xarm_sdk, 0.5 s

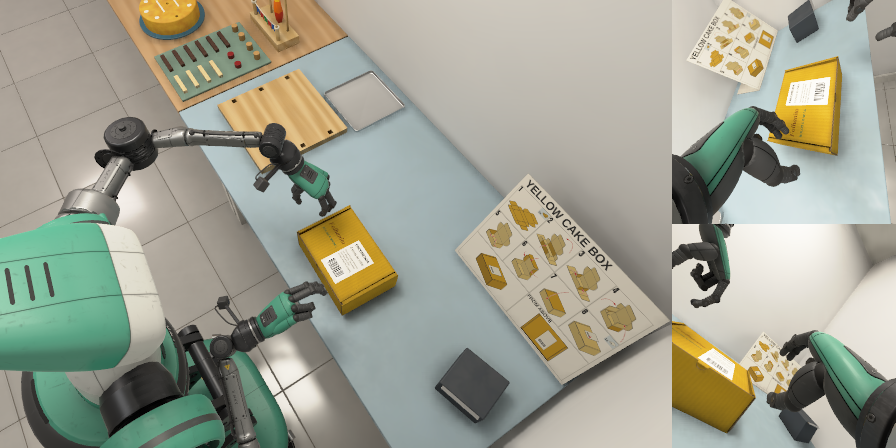R 428 -58 915, 84 -18 -51, 52 3 85, 62, tips 15 8 124, 24 85 125, 7 85 125, -10 40 66, -22 39 60. L 561 161 916, -4 6 -100, -56 83 8, 52, tips 15 -13 125, 23 -80 126, 6 -80 125, -10 -40 66, -22 -39 60. Base. Camera 263 -405 1965, 27 40 -88, 83 -56 -1
right.set_servo_cartesian([428.0, -57.9, 915.2, 120.8, 6.9, 82.2])
right.set_gripper_position(549)
right.move_thumb(15.0, 8.1, 124.5)
right.move_index(23.7, 85.1, 125.3)
right.move_middle(6.7, 84.9, 125.2)
right.move_ring(-9.9, 40.2, 66.2)
right.move_little(-21.5, 38.8, 59.7)
left.set_servo_cartesian([560.5, 160.5, 915.6, 175.6, 0.0, -146.1])
left.set_gripper_position(462)
left.move_thumb(15.0, -12.9, 124.5)
left.move_index(23.3, -80.2, 125.7)
left.move_middle(6.5, -80.0, 125.3)
left.move_ring(-9.7, -40.2, 66.2)
left.move_little(-21.5, -39.2, 59.8)
base.move(0.0, 0.0, 0.0)

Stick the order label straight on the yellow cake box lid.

right.set_servo_cartesian([427.1, -57.2, 915.7, 120.7, 6.9, 82.2])
right.set_gripper_position(547)
right.move_thumb(15.1, 8.8, 124.4)
right.move_index(23.6, 84.5, 125.2)
right.move_middle(6.7, 84.5, 125.1)
right.move_ring(-10.0, 40.2, 65.4)
right.move_little(-21.3, 38.8, 59.7)
left.set_servo_cartesian([593.9, 69.7, 876.9, 171.8, -0.1, -154.0])
left.set_gripper_position(460)
left.move_thumb(14.9, -13.6, 124.7)
left.move_middle(6.7, -80.0, 125.9)
left.move_little(-21.3, -39.2, 59.9)
base.move(0.0, -0.1, 0.0)
